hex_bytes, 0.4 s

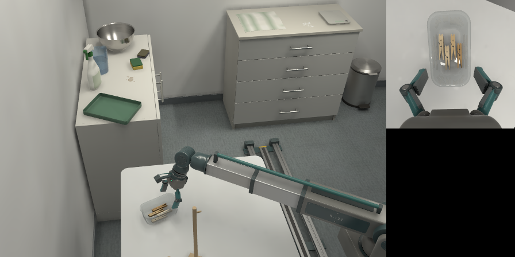R -110 1368 1184, -33 93 -19, -50 0 87, 96. Base. Camera 1388, 0 64 77, 100 0 0

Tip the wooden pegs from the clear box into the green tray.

7FE7FF96C800800800000800800800
